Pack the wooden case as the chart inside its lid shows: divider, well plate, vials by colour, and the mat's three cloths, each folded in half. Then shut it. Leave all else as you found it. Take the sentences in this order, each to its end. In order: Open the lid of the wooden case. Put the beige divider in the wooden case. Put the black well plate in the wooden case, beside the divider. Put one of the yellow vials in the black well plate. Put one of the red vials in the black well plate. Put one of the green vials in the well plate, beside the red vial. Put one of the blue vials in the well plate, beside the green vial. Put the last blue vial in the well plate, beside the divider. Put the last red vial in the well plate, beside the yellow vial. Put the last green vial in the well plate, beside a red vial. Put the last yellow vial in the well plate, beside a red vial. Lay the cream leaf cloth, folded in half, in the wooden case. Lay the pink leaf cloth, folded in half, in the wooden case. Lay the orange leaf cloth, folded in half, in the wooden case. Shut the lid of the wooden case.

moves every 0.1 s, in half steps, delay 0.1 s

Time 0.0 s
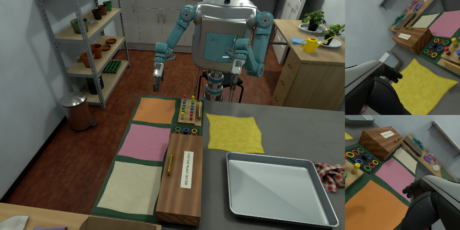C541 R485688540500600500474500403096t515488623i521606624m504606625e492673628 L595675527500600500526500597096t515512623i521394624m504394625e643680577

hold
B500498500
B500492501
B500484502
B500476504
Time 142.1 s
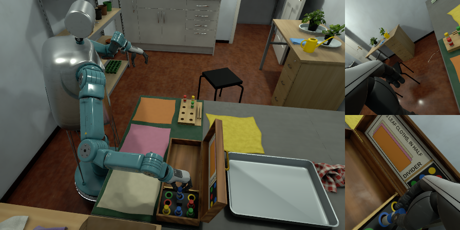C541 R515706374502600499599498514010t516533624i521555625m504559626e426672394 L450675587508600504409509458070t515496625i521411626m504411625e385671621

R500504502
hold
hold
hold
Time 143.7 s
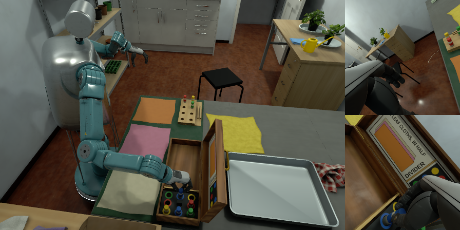C541 R516710375506600496599494515010t516533624i521555625m504559626e424675396 L450675587508600504409509458070t515496625i521411626m504411625e385671621

R500512500
R500510500
R500510500
R500510500
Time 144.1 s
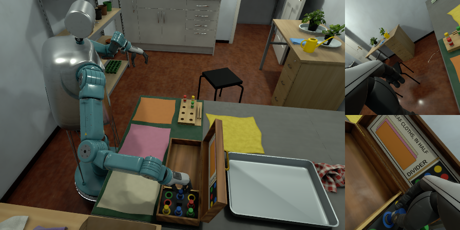C541 R516712375506600496599494515010t516533624i521555625m504559626e424676397 L450675587508600504409509458070t515496625i521411626m504411625e385671621

R500510500
R500508500
R500506500
R500506500
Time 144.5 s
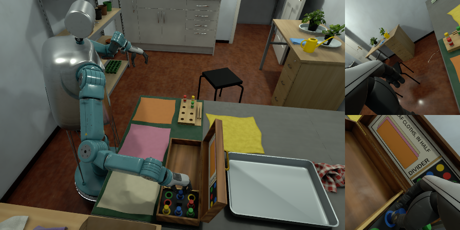C541 R516714375506600496599494515010t516533624i521555625m504559626e424676397 L450675587508600504409509458070t515496625i521411626m504411625e385671621

R500508500
R500508500t499509497m500492496
R500500500t499511497i500498499m500491496
hold
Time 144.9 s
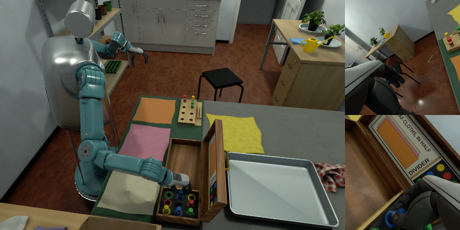C541 R516714375507600496599494515009t516533624i521555625m504559626e424677397 L449675587508600504409509458070t515496625i521411626m504411625e385671621

hold
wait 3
Rt499506498i500499500m500495498
Rt500501500i500499500m500499500
Rt500499500i500501500m500501500
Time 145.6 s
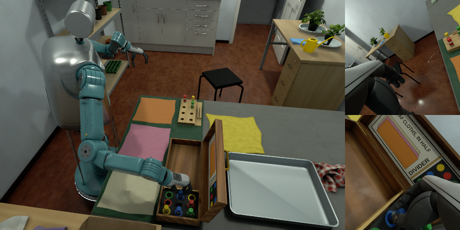C541 R516714375506600496599494515010t516533624i521555625m503559626e424676397 L450675587508600504409509458070t515496625i521411626m504411625e385671621

Rt500499500i500502500m500501500
Rt500498500i500503500m500502500
Rt500498500i500503500m500503500
Rt500492500i500510500m500508499
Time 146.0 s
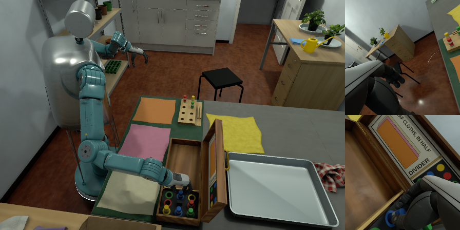C541 R516714375506600496599494515014t516530624i521558625m503561626e424676397 L450675587508600504409509458070t515496625i521411626m504411625e385671621

Rt500494500
Rt500497500i500507500
Ri500503500m501501500
hold
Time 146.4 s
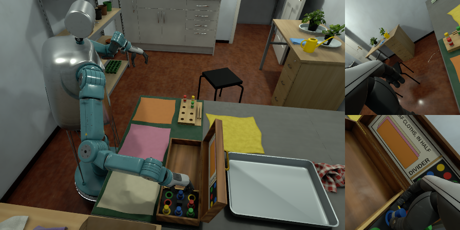C541 R516714375506600496599494515028t516525624i521567625m504569625e424676397 L450675587508600504409509458070t515496625i521411626m504411625e385671621

hold
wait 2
R500474500
R501450506
R506446536503500506500
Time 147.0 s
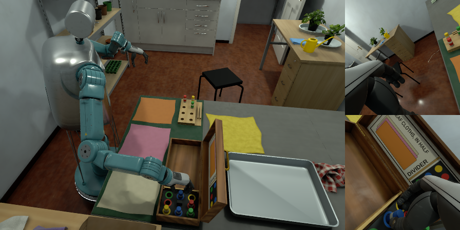C541 R516711375506600496599494514028t516525624i521568625m504568625e424676397 L450676587508600504409509458070t515496625i521411626m504411625e385671621

R510460571507502511500
R512476591505502509500
R511488599503500506500
R506494602
